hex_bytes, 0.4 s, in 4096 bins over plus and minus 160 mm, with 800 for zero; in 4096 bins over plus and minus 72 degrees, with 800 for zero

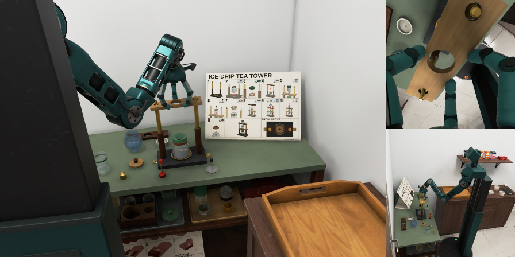R -98 480 1103, 0 100 1, 12 0 -99, 64, tips 0 -49 152, 31 18 151, -30 18 151. Base. Camera 743, -3 47 88, 100 7 0

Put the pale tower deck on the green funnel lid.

8047FCA6B800800800AC4800800800800800800800800800800800800
